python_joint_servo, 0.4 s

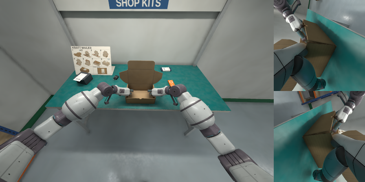R joints 39 34 -24 104 58 -54 -79, 732 -165 827, 67 -1 -74, 2 100 0, 38, tips 21 28 153, 30 86 155, 6 87 154. L joints 54 41 -48 103 56 -42 -64, 738 101 827, 67 0 -74, 2 100 1, 37, tips 21 -28 153, 30 -85 154, 6 -86 154. Torso joints 491. Base. Head 0 48. Camera 178 1 1457, 68 0 -74, 0 -100 0
right.servo_j([0.680, 0.585, -0.416, 1.808, 1.004, -0.941, -1.378])
right.gripper.move(0.038)
right.move_thumb(0.021, 0.028, 0.153)
right.move_index(0.030, 0.086, 0.155)
right.move_middle(0.006, 0.087, 0.154)
left.servo_j([0.936, 0.715, -0.844, 1.793, 0.980, -0.728, -1.115])
left.gripper.move(0.037)
left.move_thumb(0.021, -0.028, 0.153)
left.move_index(0.030, -0.085, 0.154)
left.move_middle(0.006, -0.086, 0.154)
torso.move(0.491)
base.move(0.000, 0.000, 0.000)
head.move(0.000, 0.836)

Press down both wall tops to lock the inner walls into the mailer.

right.servo_j([0.664, 0.580, -0.425, 1.811, 0.949, -0.881, -1.427])
right.gripper.move(0.023)
right.move_index(0.030, 0.079, 0.152)
right.move_middle(0.006, 0.084, 0.153)
left.servo_j([0.919, 0.710, -0.846, 1.795, 0.905, -0.680, -1.142])
left.gripper.move(0.036)
left.move_index(0.031, -0.081, 0.153)
left.move_middle(0.005, -0.088, 0.154)
torso.move(0.488)
head.move(0.000, 0.834)
